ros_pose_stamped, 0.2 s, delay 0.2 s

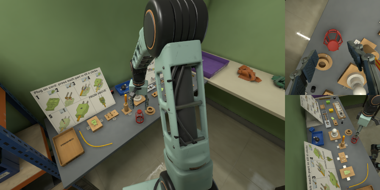R 497 23 951, 0 0 -100, 32 95 -1, 69. Camera 1 117 1519, 71 -16 -68, -22 -97 0
pose: {position: {x: 0.4965, y: 0.0228, z: 0.9513}, orientation: {x: -0.163, y: -0.987, z: 0.002, w: 0.001}}
gripper: {position: 0.0691}

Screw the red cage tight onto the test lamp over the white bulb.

pose: {position: {x: 0.4976, y: 0.0224, z: 0.9303}, orientation: {x: -0.163, y: -0.987, z: -0.002, w: 0.002}}
gripper: {position: 0.0461}
